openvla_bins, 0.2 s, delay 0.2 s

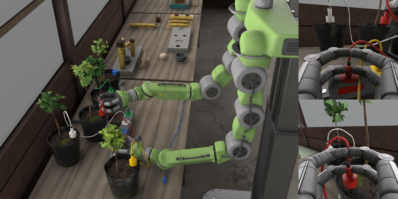R -232 26 1675, -90 27 -35, -44 -45 78, 0, tips 18 -6 132, 18 5 132, -18 11 130, -18 -11 130. L -159 205 1622, -93 -20 32, 37 -53 76, 0, tips 18 8 131, 18 -3 133, -18 -9 131, -18 13 131. Base. Camera 1969, -4 -83 -56

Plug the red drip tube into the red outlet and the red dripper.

128 128 128 128 128 128 1 128 128 128 128 128 128 128 128 128 128 128 128 128 128 128 128 128 128 0 128 128 128 128 128 128 128 128 128 128 128 128 128 128 128
